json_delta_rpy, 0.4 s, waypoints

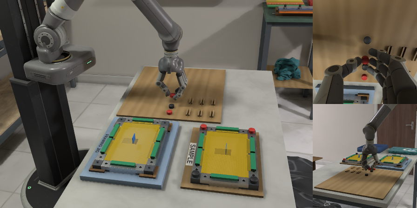R 555 171 61, 0 0 -100, 96 29 0, 20, tips 0 -21 175, 30 18 177, 0 22 178, -30 18 177. Camera 1164 -1023 782, -43 75 -50, 88 48 -5

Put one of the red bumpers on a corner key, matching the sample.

{"arm": {"position": {"x": -31.0, "y": -78.3, "z": 47.4}, "rotation": {"roll": 0.4, "pitch": -0.9, "yaw": -0.5}, "grip": 0.03, "thumb": {"thumb_x": 0.0, "thumb_y": 2.7, "thumb_z": -1.4}, "index": {"index_x": 0.0, "index_y": 0.3, "index_z": -0.1}, "middle": {"middle_x": 0.0, "middle_y": -5.1, "middle_z": -1.3}, "ring": {"ring_x": 0.0, "ring_y": -0.2, "ring_z": 0.0}}}
